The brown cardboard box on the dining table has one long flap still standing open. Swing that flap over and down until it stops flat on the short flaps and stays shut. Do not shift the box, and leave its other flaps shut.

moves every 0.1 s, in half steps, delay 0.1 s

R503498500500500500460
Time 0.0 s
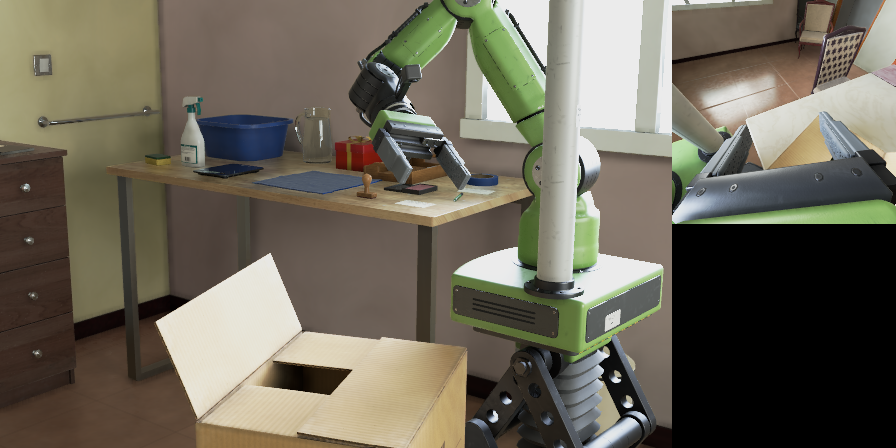C513 R537560585535549420414482451094e555495655

R494500502502502499460
R475502505505506496460
R451506510511512491460
R428512514514520486460
R408516518517524483466
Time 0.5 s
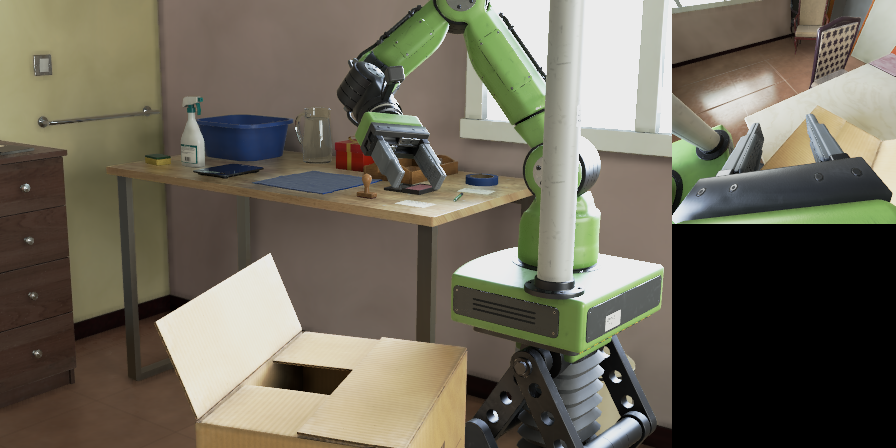C513 R527561587532552421410491458054e551499657

R398518522519526482500
R393518523520528480500
R390520522520530480500
R392522521520530480500
R392524521520528480500
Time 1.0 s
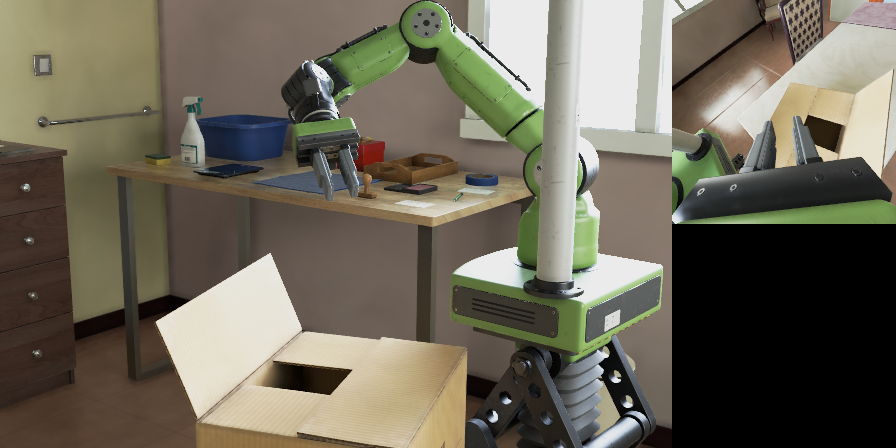C513 R498567593523561424403514482026e536513661

R393526523520528480500
R393530523520528480500
R395536521523528481500
R398544519523528481500
R415554514520528480500
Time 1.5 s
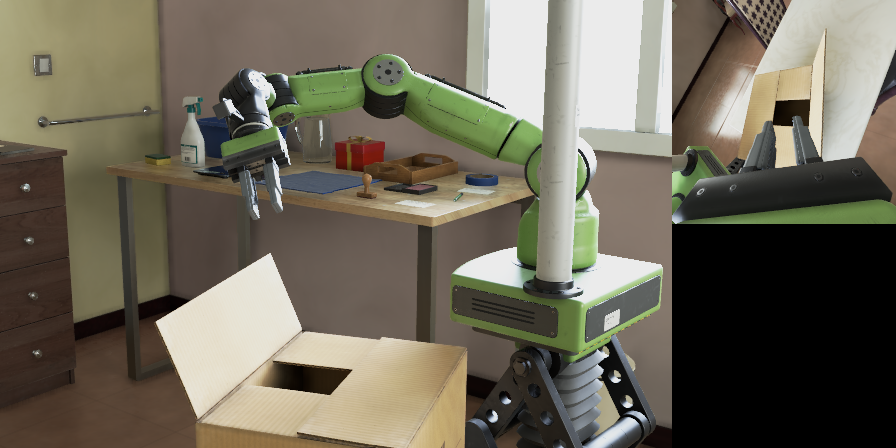C513 R469577599518571432406533511026e520538654

R440564509517526483500
R470560505515520487500
R496546501512514492500
R506528500507508496500
hold
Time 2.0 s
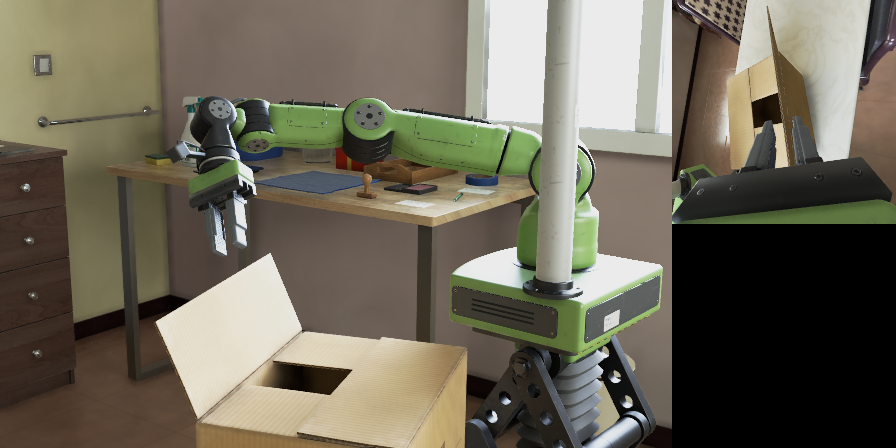C513 R460590600516576437414542529026e515549646

hold
R504498499
hold
hold
R510504499
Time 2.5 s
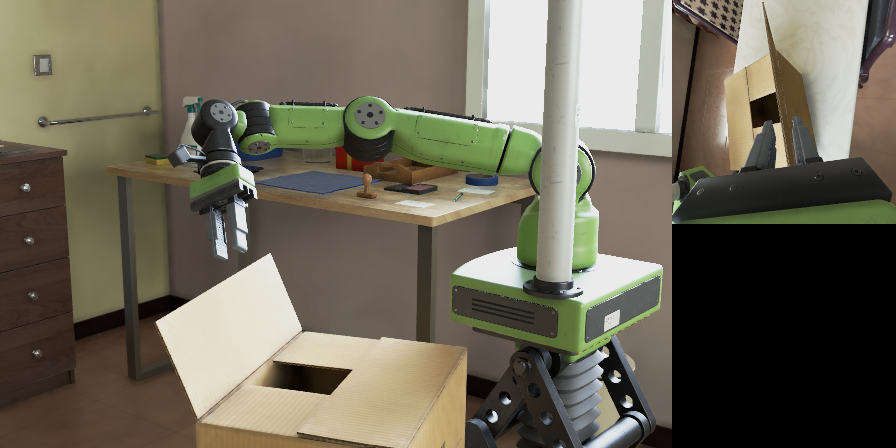C513 R460591600515577438414542530026e515549646

R521516497500500503500
R529528497
R530536495500500503500
R525538495500500503500
R520534496500500503474
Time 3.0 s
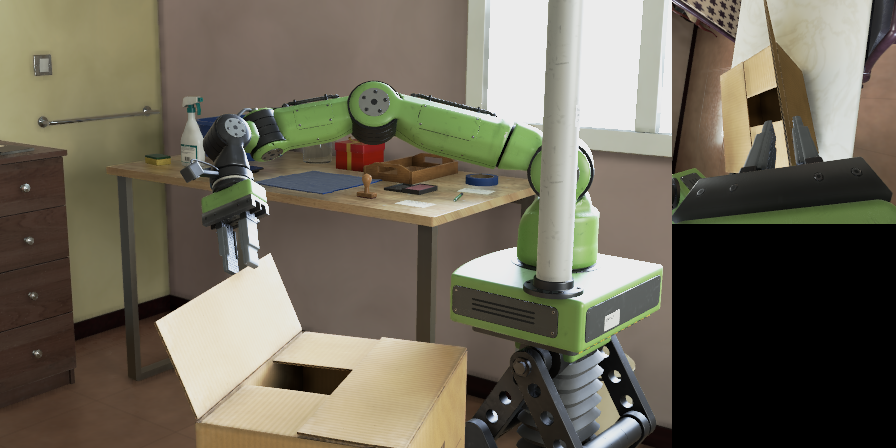C513 R466599599514577438413540530026e518542651

R516524497
R510512499
R507504499
hold
hold
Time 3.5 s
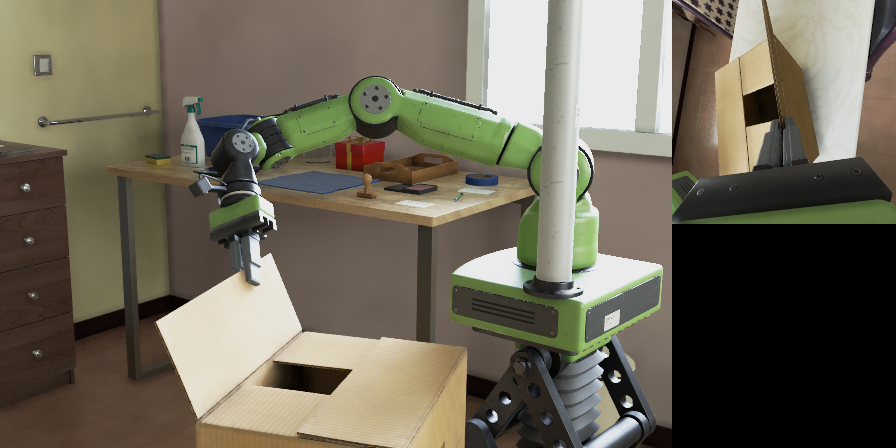C513 R467603599513577438413539530007e518540652

hold
hold
R509496498504500507500
R513494494506500516500
R523492491511500525500
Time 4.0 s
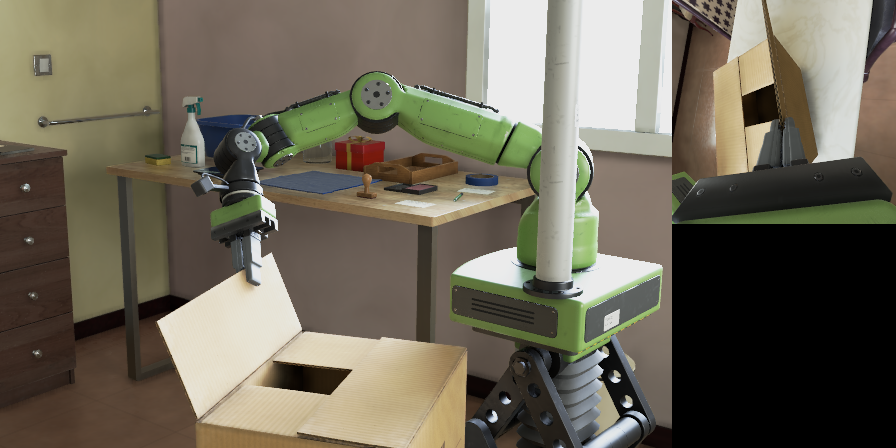C513 R468603598509579439411534531007e520534651

R532490488513500531500
R536490487513500534500e550404444
R536494487514500535500e550418444
R536496487514500535500
R536498487513498534500
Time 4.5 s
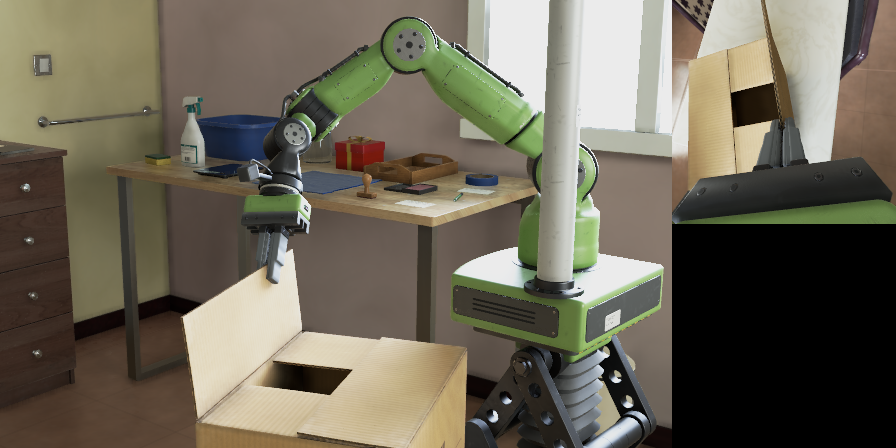C513 R476601596483583448406501533007e533511639

R535502486513498534500
R535504486513500534500
R535506486513500534500
R535508486513500534540
R534510487514500532540
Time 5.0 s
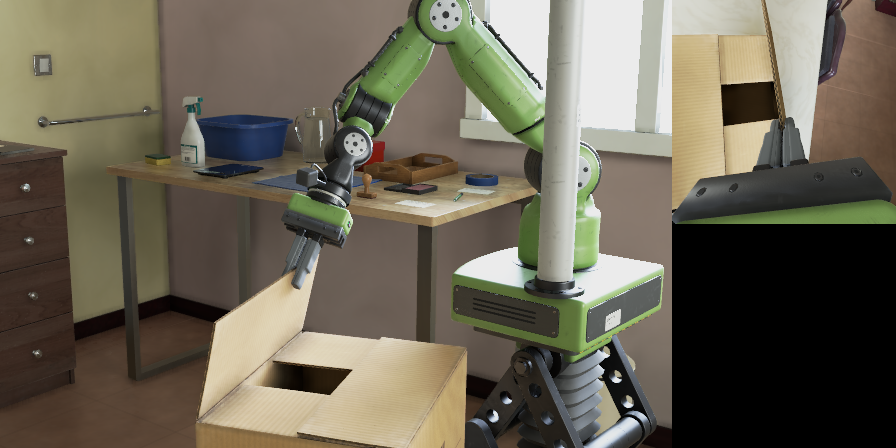C513 R485602593457579457410468531007e543501631

R529512488512500529540
R525512489509500526540
R523510493508500522500
R520508496506500516500
R517508496505500512500
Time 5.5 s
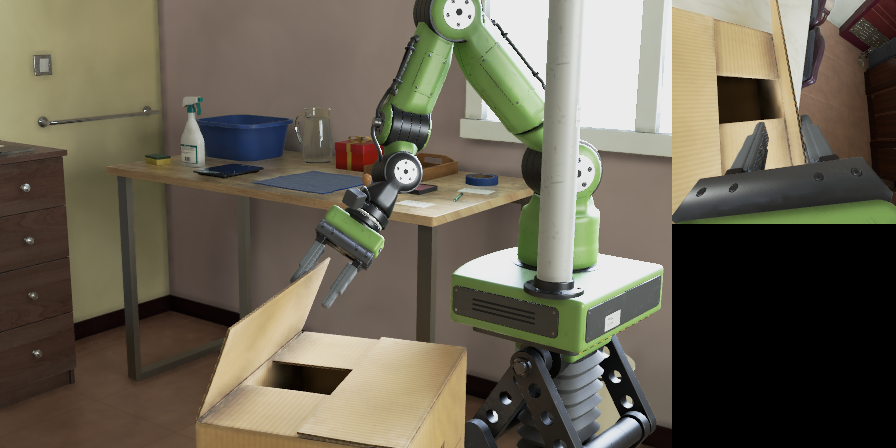C513 R491605590440571463420447527050e545502623

R517510496
R523512493
R531516490496500493500
R538524489493500482500
R538528489491500477500
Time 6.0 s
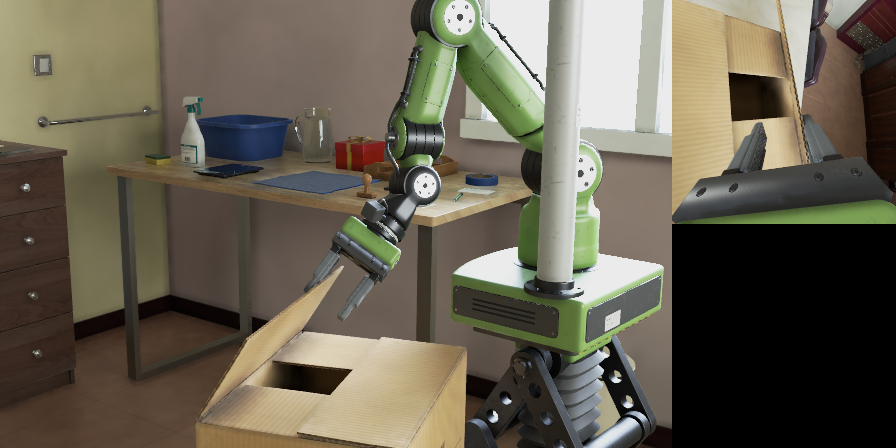C513 R498610588442573462418450528052e543504620

R535530489491500474500
R531532490491500471500
R528536492491500471500
R522536495489500472500
R517534496489500472500
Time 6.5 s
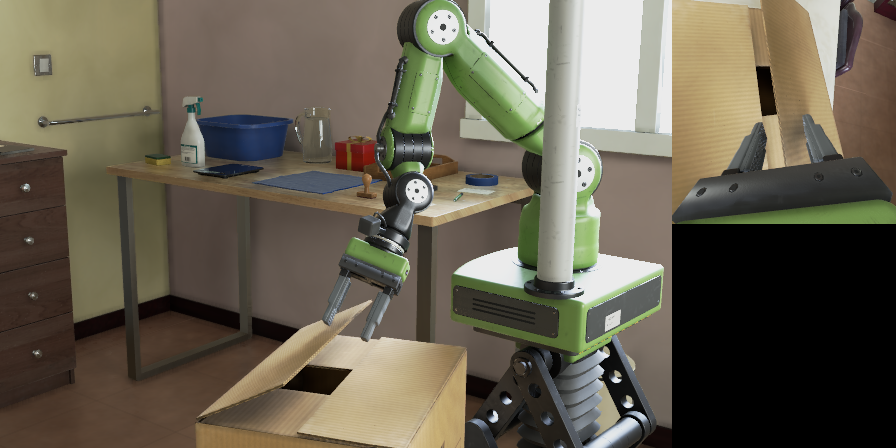C513 R505619585462581456409474532052e537509624

R512526498488500471500
R507520499489500472500
R506512500489500472500
R504506502491500474500
R501502502494500481500
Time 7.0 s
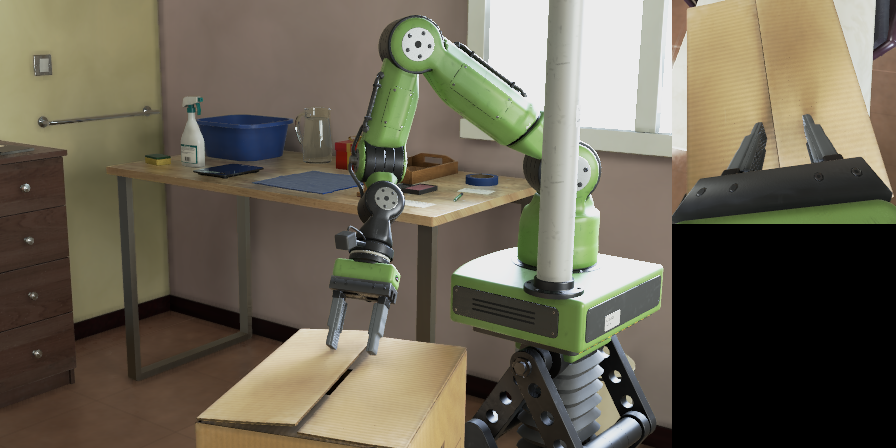C513 R506625585483584448406502533052e530515631

R503502500497498490500
R503502500
R503504500
R503504500
R503504500
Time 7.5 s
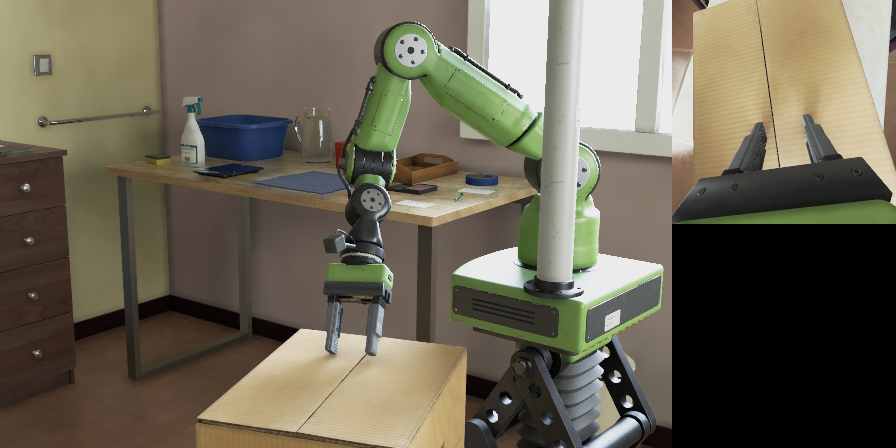C513 R506626585487584447405506532052e529516632

hold
R503504500
hold
hold
R503490500
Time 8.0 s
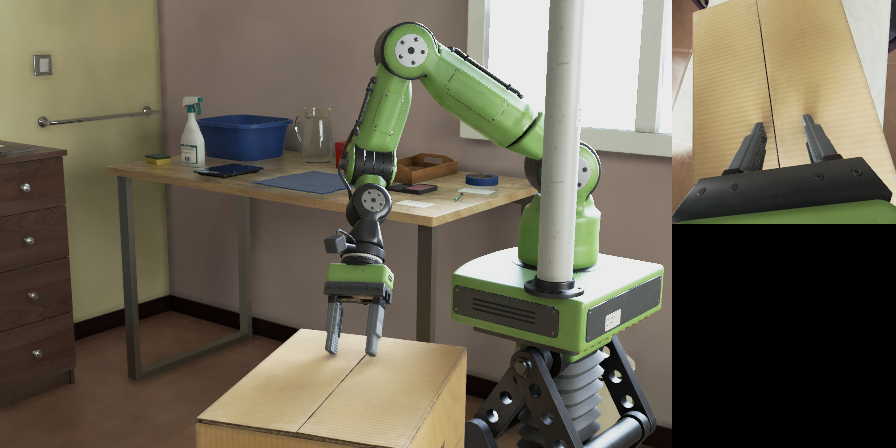C513 R506626585487584447405506532051e529516632

R504474502500500497540
R505452506499500498540e530462498
R507434515500500500540e542450503
R508424522500500500540
R509424529500500500540
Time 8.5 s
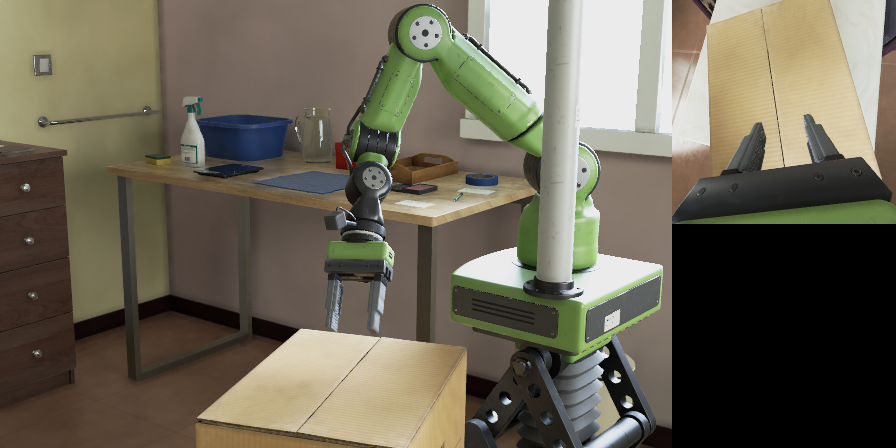C513 R507613588488584447406507532068e538506634

R510430533500500500500
R510440533
R509456526
R508470519
hold
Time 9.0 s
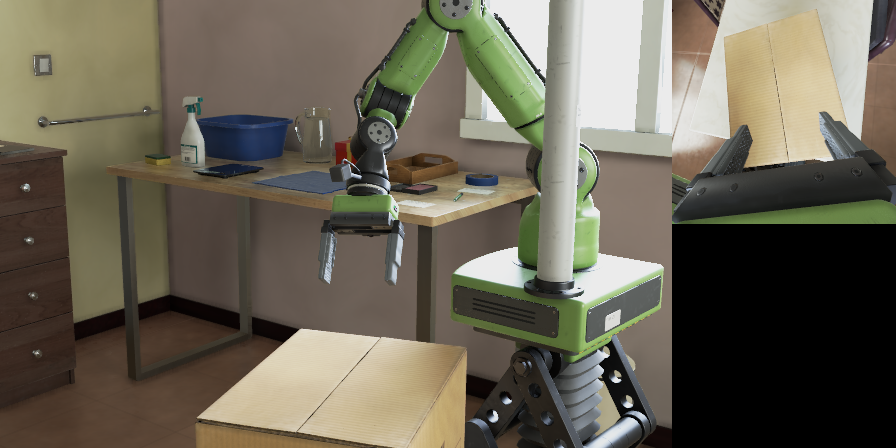C513 R509599595488584447406507532094e549497639

R503494503
hold
hold
hold
hold
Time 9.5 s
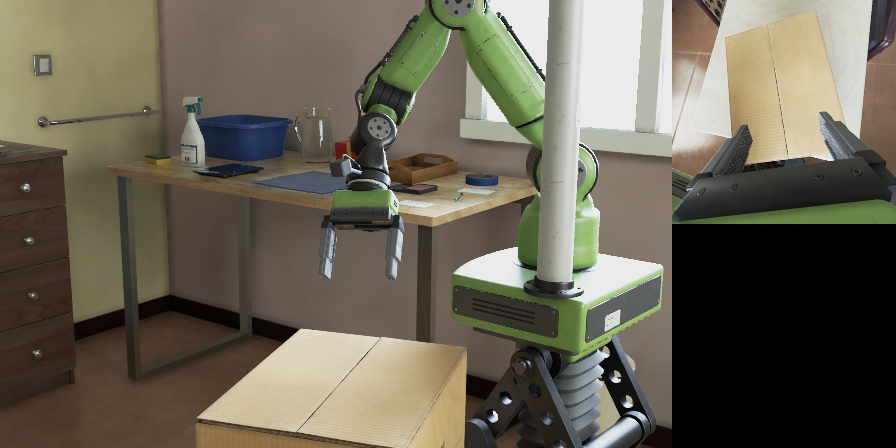C513 R509599596488584447406507532094e549497639

R506496500
hold
hold
hold
hold
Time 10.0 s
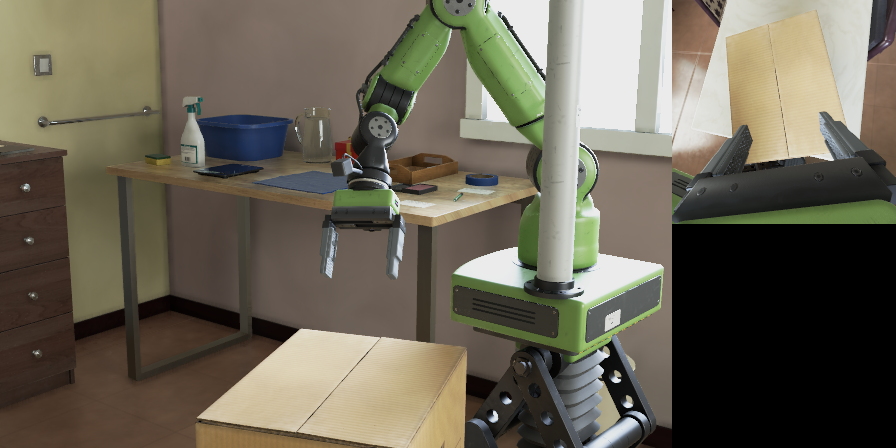C513 R509599596488584447406507532094e549497639

hold
hold
hold
hold
hold
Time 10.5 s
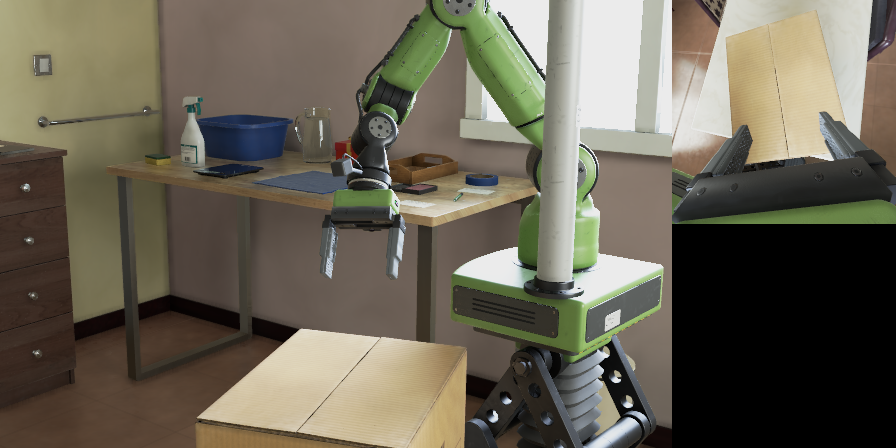C513 R509599596488584447406507532094e549497639

hold
hold
hold
hold
hold
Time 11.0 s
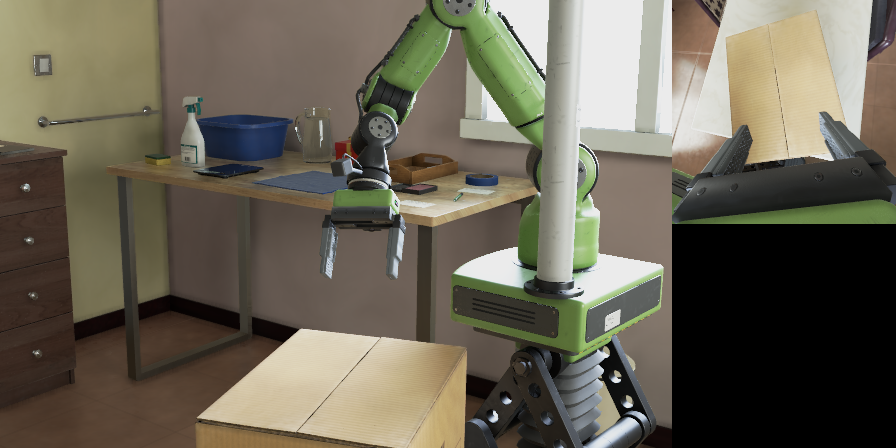C513 R509599596488584447406507532094e549497639

hold
hold
hold
hold
hold
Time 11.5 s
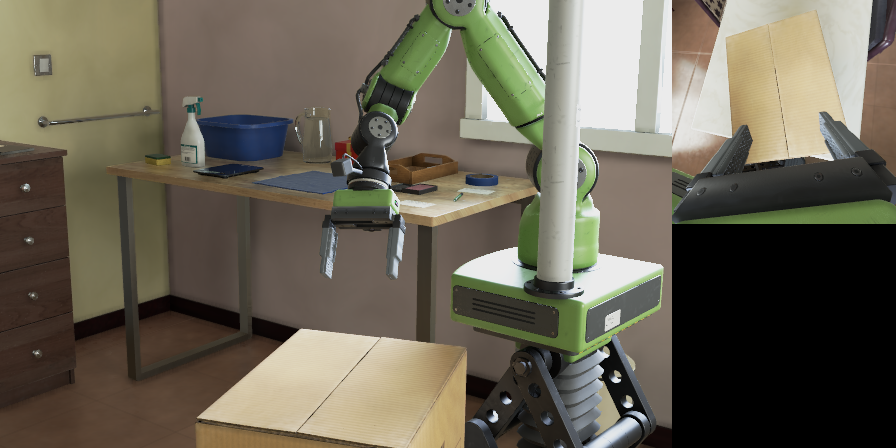C513 R509599596488584447406507532094e549497639

done
